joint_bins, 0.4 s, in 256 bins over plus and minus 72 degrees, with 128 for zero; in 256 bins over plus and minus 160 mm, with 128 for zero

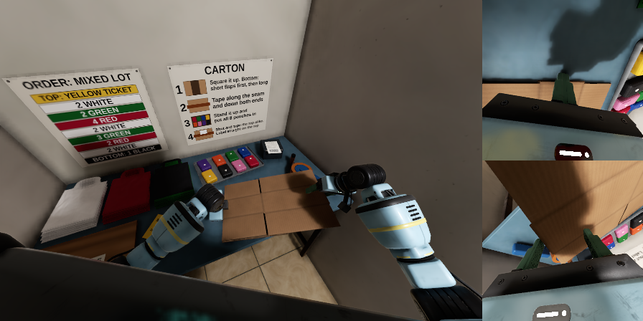R joints 39 27 -22 92 44 -85 16, 541 -238 122, 36 30 -88, -16 95 25, 78. L joints 28 17 -35 97 14 -88 -42, 462 159 15, 34 0 -94, 92 20 33, 0. Torso joints 517. Base. Head 9 41. Camera 94 11 650, 74 11 -66, 15 -99 0

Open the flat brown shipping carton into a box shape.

135 125 126 137 127 116 139 176 123 129 135 130 139 140 126 0 128 128 128 128 128 128
